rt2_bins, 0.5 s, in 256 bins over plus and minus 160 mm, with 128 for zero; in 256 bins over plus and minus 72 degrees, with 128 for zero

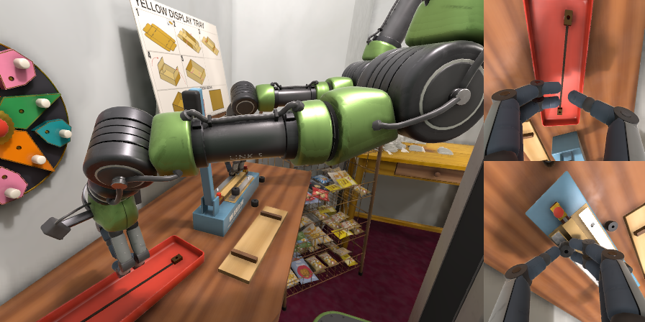R 567 -48 85, -5 4 -100, -82 57 6, 14, tips 0 -15 145, 12 16 146, -12 16 146. L 589 390 78, 6 -2 -100, 93 -35 7, 9, tips 0 14 129, 12 -13 131, -12 -13 131. Base. Camera 296 620 382, 31 -88 -35, -94 -34 2

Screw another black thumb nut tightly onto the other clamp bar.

0 125 128 128 128 127 27 255 128 128 128 128 128 128 128 128 128 128 128 128 128 128 128 237 128 128 128 128 128 128 128 128 128 128 128 128
